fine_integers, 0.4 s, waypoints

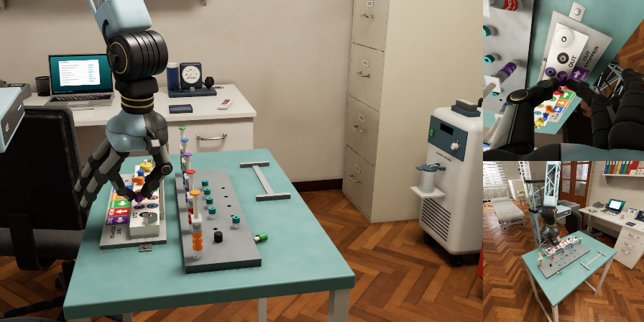R 439 -286 77, -7 14 -99, -98 -19 4, 10, tips 0 -19 176, 30 109 168, 0 14 179, -30 110 168. Camera 395 -1228 466, 25 91 -34, 96 -27 -1
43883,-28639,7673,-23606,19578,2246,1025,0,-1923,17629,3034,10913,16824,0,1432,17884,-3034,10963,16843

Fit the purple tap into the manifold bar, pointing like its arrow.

43897,-28410,6703,-23623,19593,2239,0,0,-1463,17469,3034,10865,16871,0,714,17648,-3034,10974,16833
